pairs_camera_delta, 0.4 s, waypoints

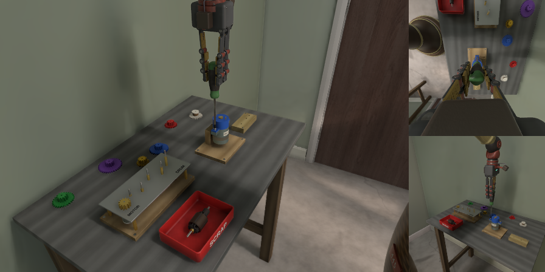R 25 -163 773, 4 84 55, -86 -25 44, 32. Camera 550, -3 -84 -55

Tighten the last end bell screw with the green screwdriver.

position x=-2 y=+1 z=+3 rotation rx=+2.2 ry=+44.0 rz=+29.1 grip=-32
